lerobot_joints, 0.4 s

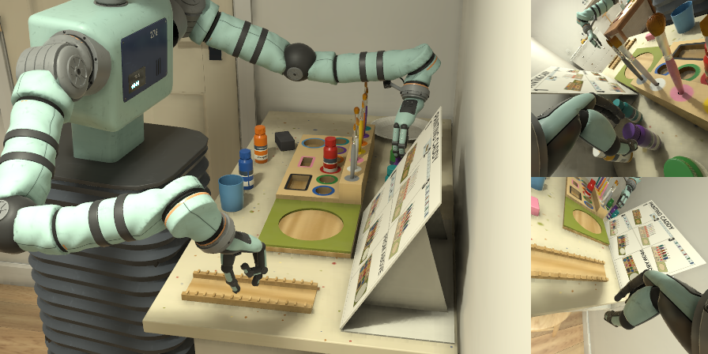R joints 15 57 -1 100 106 -87 -12, 453 -360 121, 0 0 -100, 63 77 0, 12, tips 13 22 104, 13 56 106, 5 36 62. L joints 59 27 1 41 103 -124 -47, 587 263 112, 0 0 -100, 3 100 0, 38, tips 13 -14 105, 18 -65 105, 4 -65 105. Torso joints 269. Base. Camera 844 -1239 780, -33 84 -44, 94 35 -3
{"right_j1.pos": 15.3, "right_j2.pos": 56.5, "right_j3.pos": -1.0, "right_j4.pos": 100.4, "right_j5.pos": 105.9, "right_j6.pos": -87.5, "right_j7.pos": -11.8, "right_grip.pos": 14, "right_thumb_x.pos": 12.8, "right_thumb_y.pos": 22.3, "right_thumb_z.pos": 104.5, "right_index_x.pos": 12.6, "right_index_y.pos": 56.5, "right_index_z.pos": 105.7, "right_middle_x.pos": 5.3, "right_middle_y.pos": 36.4, "right_middle_z.pos": 62.4, "left_j1.pos": 59.1, "left_j2.pos": 27.4, "left_j3.pos": 0.6, "left_j4.pos": 41.5, "left_j5.pos": 103.1, "left_j6.pos": -123.6, "left_j7.pos": -47.4, "left_grip.pos": 48, "left_thumb_x.pos": 12.6, "left_thumb_y.pos": -13.9, "left_thumb_z.pos": 104.8, "left_index_x.pos": 18.1, "left_index_y.pos": -64.7, "left_index_z.pos": 105.3, "left_middle_x.pos": 3.8, "left_middle_y.pos": -64.9, "left_middle_z.pos": 105.3, "t1.pos": 268.6, "forward.pos": 0.0, "left.pos": 0.0, "turn_left.pos": 0.0}

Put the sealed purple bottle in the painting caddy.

{"right_j1.pos": 15.3, "right_j2.pos": 56.6, "right_j3.pos": -0.9, "right_j4.pos": 100.4, "right_j5.pos": 106.0, "right_j6.pos": -87.5, "right_j7.pos": -11.8, "right_grip.pos": 14, "right_thumb_x.pos": 12.9, "right_thumb_y.pos": 22.4, "right_thumb_z.pos": 104.5, "right_index_x.pos": 12.4, "right_index_y.pos": 56.4, "right_index_z.pos": 105.6, "right_middle_x.pos": 5.3, "right_middle_y.pos": 36.5, "right_middle_z.pos": 62.6, "left_j1.pos": 58.6, "left_j2.pos": 26.7, "left_j3.pos": 0.5, "left_j4.pos": 39.7, "left_j5.pos": 100.9, "left_j6.pos": -120.8, "left_j7.pos": -51.4, "left_grip.pos": 33, "left_thumb_x.pos": 12.6, "left_thumb_y.pos": -19.9, "left_thumb_z.pos": 104.8, "left_index_x.pos": 18.1, "left_index_y.pos": -59.7, "left_index_z.pos": 105.3, "left_middle_x.pos": 3.8, "left_middle_y.pos": -59.9, "left_middle_z.pos": 105.3, "t1.pos": 268.6, "forward.pos": 0.0, "left.pos": -0.1, "turn_left.pos": 0.0}
